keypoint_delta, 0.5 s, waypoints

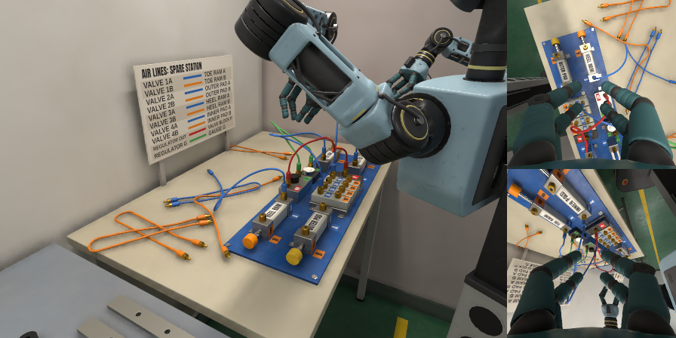R 465 205 1036, -60 76 -24, 36 0 -93, 26, tips 18 -21 131, 19 21 131, -19 21 131, -19 -21 131. L 109 199 789, -23 95 -19, -68 -2 73, 26, tips 19 21 131, 19 -21 131, -19 -21 131, -19 21 131. Base. Camera 495, -1 40 92, 100 2 0

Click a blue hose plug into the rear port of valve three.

R500501501498500503501500495m500499500r500500500 L376497605466481556492514587i500500500m500500499r500500500 B500500500
